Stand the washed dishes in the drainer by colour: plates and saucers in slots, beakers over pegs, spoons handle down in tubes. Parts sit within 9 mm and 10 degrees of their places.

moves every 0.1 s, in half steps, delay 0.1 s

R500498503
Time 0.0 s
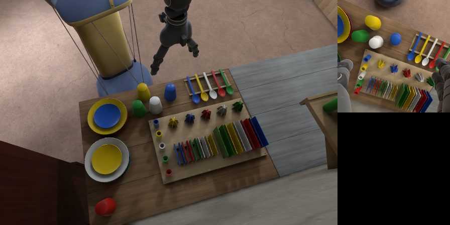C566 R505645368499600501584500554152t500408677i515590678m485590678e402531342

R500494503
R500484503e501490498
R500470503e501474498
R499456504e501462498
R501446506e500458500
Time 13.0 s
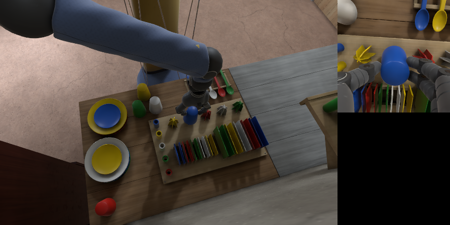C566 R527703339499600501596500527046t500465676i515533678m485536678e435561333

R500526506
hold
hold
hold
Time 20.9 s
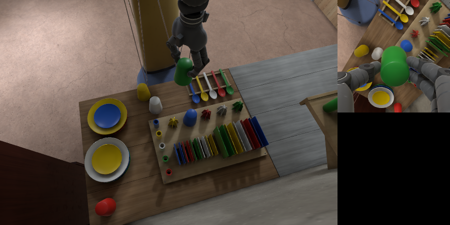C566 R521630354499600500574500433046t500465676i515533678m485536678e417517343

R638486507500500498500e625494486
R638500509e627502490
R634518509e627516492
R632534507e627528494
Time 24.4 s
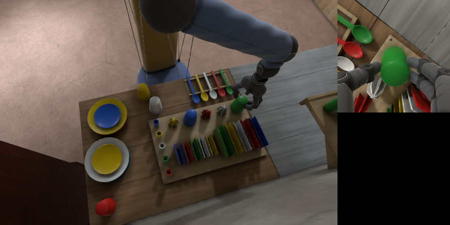C566 R592707358500600500575500433046t500465676i515533678m485536678e498566344

hold
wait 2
Rt500505499i500497499m500495499
Rt500499500i500499500m500499500
Rt500499500i500502500m500502500
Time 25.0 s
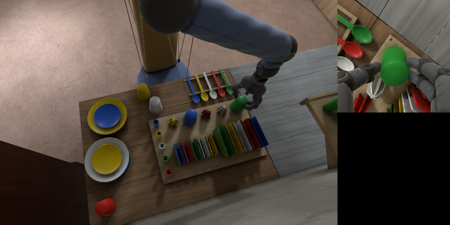C566 R592707358500600500575500433047t500464676i515533678m485536678e498566344

Rt500498500i500503500m500503500
Rt500497500i500504500m500504500
Rt500492500i500509500m500508500
Rt500484500i500516500m500515500
Rm500511500
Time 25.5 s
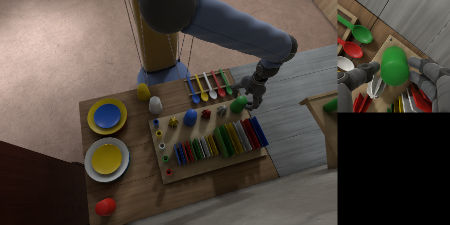C566 R592707358500600500575500433060t500458676i515540678m485543678e498566344

hold
hold
hold
hold
R502484502
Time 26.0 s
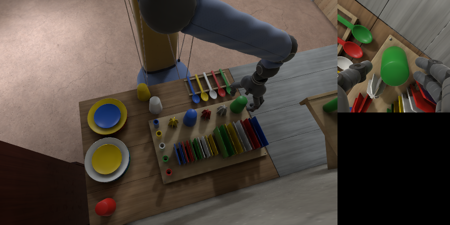C566 R592707358500600500575500433082t500447676i515551678m485551678e498566344

R502458502
R485436491
R456430471e451446483
R427440447
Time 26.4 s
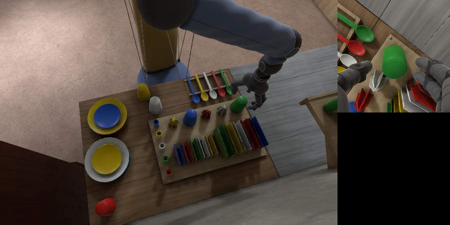C566 R589698356500600500575500433082t500447676i515551678m485551678e492558342

R406460432500496500500
R395478423500494502500e404472474
R391486421500494502500e403476478
R395488423500492502500e405480482
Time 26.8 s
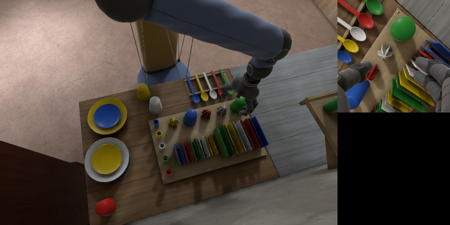C566 R569691341500600500576500436082t500447676i515551678m485551678e471550336

R395494425500492502500e407484486
R395492423500492500500e406484490
R393494425500490500500e408486494
R393494425500490502500e414490496
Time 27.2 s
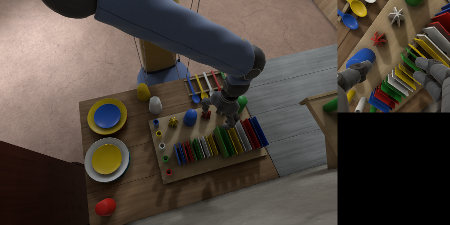C566 R547689324501600500580500440082t500447676i515551678m485551678e450546334

R393496423500490502500e420492499
R395496421500490502500e422492501
R395498423498488500500e416510502
R393498423498488502500e410524504
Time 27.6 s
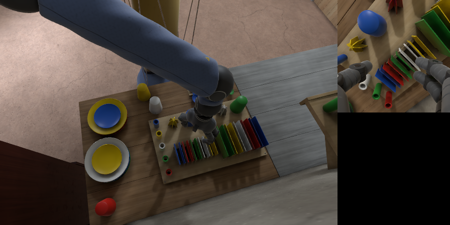C566 R524689307500600501585500447082t500447676i515551678m485551678e432545334

R391500425500490502500e424524505
R393500423500490502500e431516507
R395500421498490502500e433530508
R395502423498490502500e439530508
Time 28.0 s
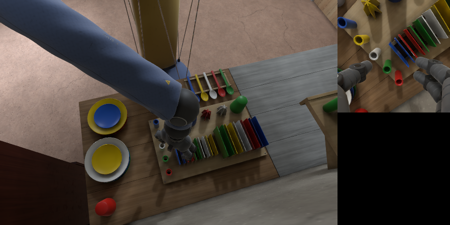C566 R501689290500600501589500454082t500447676i515551678m485551678e415549336

R393502425500490500500e451516509
R393502423500490500500e453526509
R393504423498490502500e459534507
R393506425498492502500e468538506
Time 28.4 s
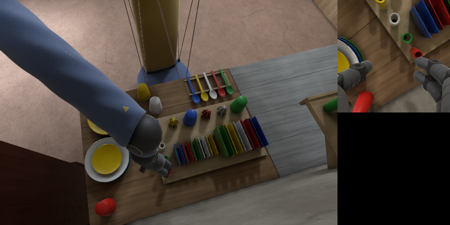C566 R478690273501600501592500461082t500447676i515551678m485551678e404553338

R395506423498492502500e476540504
R393510423498494502500
R395512425498494502500
R397512425
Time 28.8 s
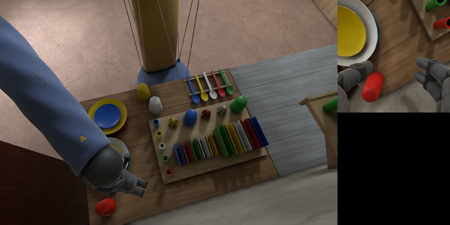C566 R455693256500600501594500466082t500447676i515551678m485551678e399560339

R400518429e518552493
R416522440
R442528462
R471520480
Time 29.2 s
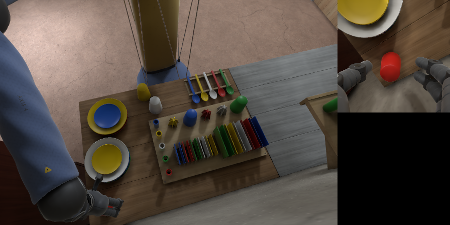C566 R436697241501600500594499467082t500447676i515551678m485551678e402568338

R490506493
hold
hold
R502496504500500500500
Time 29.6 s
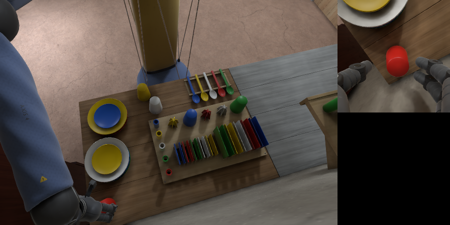C566 R433700239500600500595500467082t500447676i515551678m485551678e403569338

R502498504
hold
hold
hold
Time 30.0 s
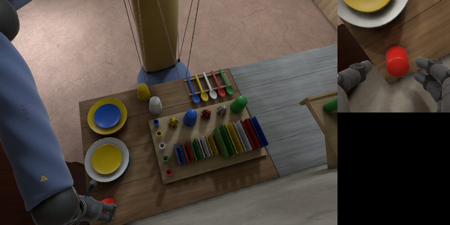C566 R433700239500600500595500467082t500447676i515551678m485551678e403569338

R502494506
hold
R502494504
hold
hold
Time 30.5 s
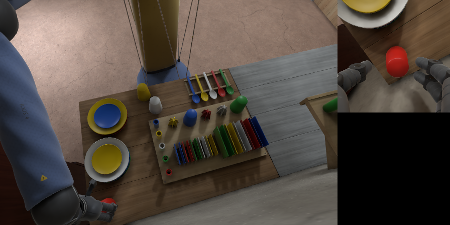C566 R433699240500600500595500467082t500447676i515551678m485551678e403569338

R504482496
R507474490
R509488489
R507512492
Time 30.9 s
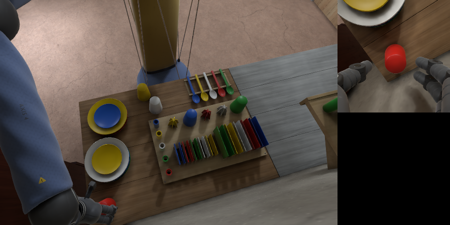C566 R434697238500600500595500467082t500447676i515551678m485551678e405568337

R504516496
R502506502
hold
hold
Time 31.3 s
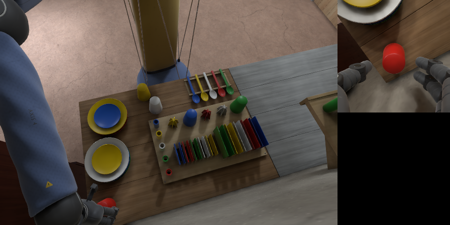C566 R435700237500600500595500467082t500447676i515551678m485551678e407570337

hold
hold
R502520502t500509500i500491500m500492500
R502544502t500512500i500488500m500488500
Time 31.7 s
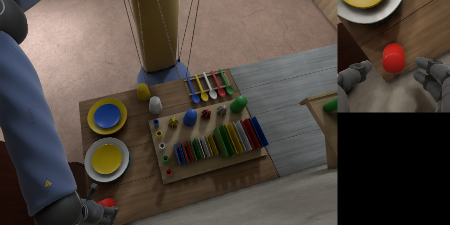C566 R435701237500600500595500467079t500448676i515550678m485550678e408572337

R502556504t500512500i500488500m500488500
R502548504t500512500i500488500m500488500
R500526506t500503500i500499500m500498500
Rt500504500i500497500m500497500
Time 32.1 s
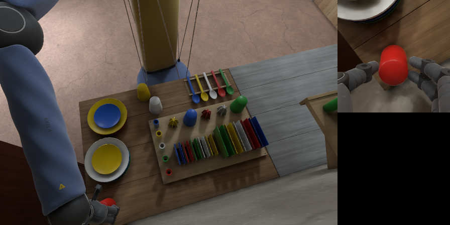C566 R435712236500600500595500467052t500462677i515536678m485537678e412579337

Rt500507499i500495499m500495499
Rt500511498i500491499m500491499
hold
Rt500510498i500492499m500491499
Rm500491498
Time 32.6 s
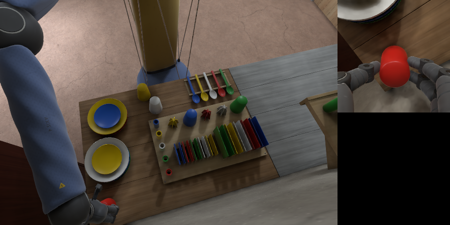C566 R435711237500600500595500467048t500464677i515534678m485536678e411579337

hold
hold
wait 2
R500496504
hold
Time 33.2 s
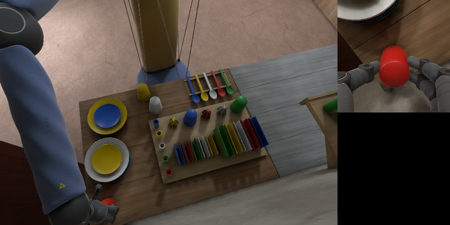C566 R435711237500600500595500467048t500464677i515534678m485536678e411579337

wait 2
R502470506
R507442511
R530426532e476448500
R560428560
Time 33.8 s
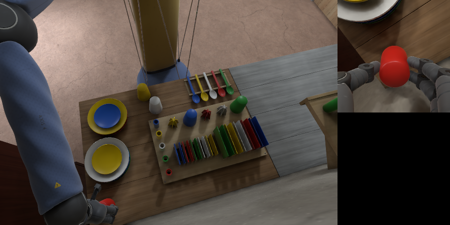C566 R436704238500600499595500467048t500464677i515534678m485536678e405571337

R579434577
R589444584
R592454586
R594456587e496476502
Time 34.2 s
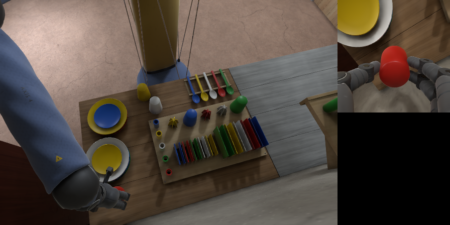C566 R452692253500600499594500467048t500464677i515534678m485536678e396561340

R594460588e502476500
R594460588e506482498
R594464592e510490497
R596464591e520490493
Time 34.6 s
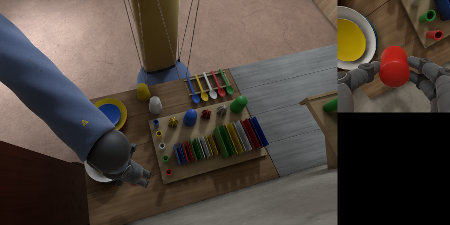C566 R471684272500600499594500467048t500464677i515534678m485536678e396556341

R596470591e527492492
R598470591500498500500e533492490
R596472591e539494489
R596474591e545498487
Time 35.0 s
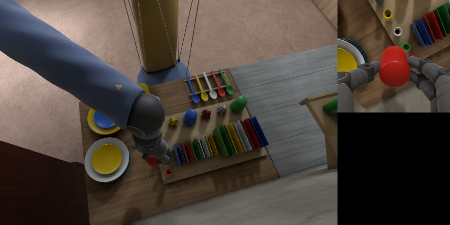C566 R490678290499600499595500468048t500464677i515534678m485536678e402553339

R596478591502500498500e547498487
R594480592e559496486
R596482593e573472487
R598486593e581472487
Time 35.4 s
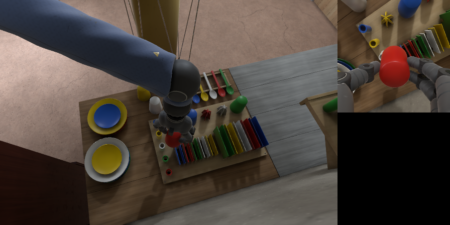C566 R510674309500600499595500468048t500464677i515534678m485536678e414549336

R596490593e577490489
R594496592e577508489
R594506590e579518489
R592516588e587522492
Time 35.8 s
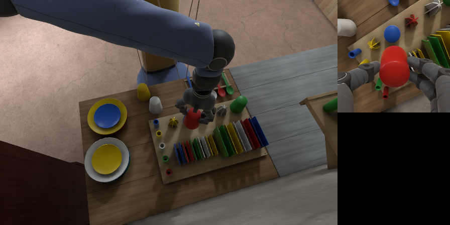C566 R530673328499600499595500468048t500464677i515534678m485536678e432548334

R585534584e583534493
R573548571e578540497
R547554547e550544497
R522546524e522538497
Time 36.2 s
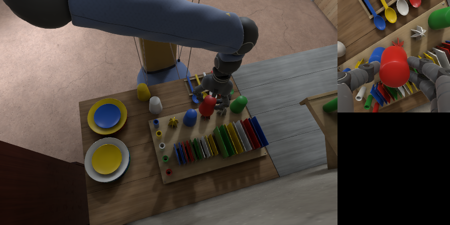C566 R547682344499600499595501468048t500464677i515534678m485536678e449556333

R505524508e504522498
R500510504500500498500
hold
hold
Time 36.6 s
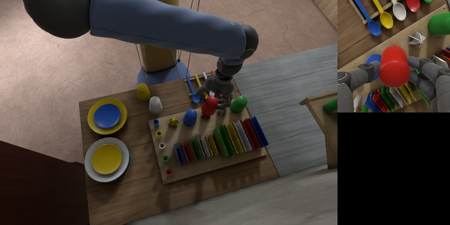C566 R548687345500600500595500468048t500464677i515534678m485536678e449558333

hold
hold
R502498502
hold
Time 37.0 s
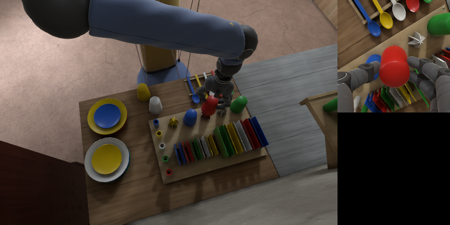C566 R548687345500600500595500468048t500464677i515534678m485536678e449558333

R502498502
R502498502
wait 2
R500524504
R500554506
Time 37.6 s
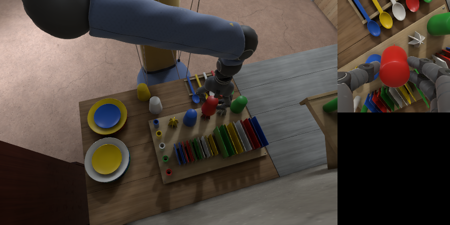C566 R548689345500600500595500468048t500464677i515534678m485536678e450560333

R500576504e510554501
R502576502e516550501
R500566504
R500546504
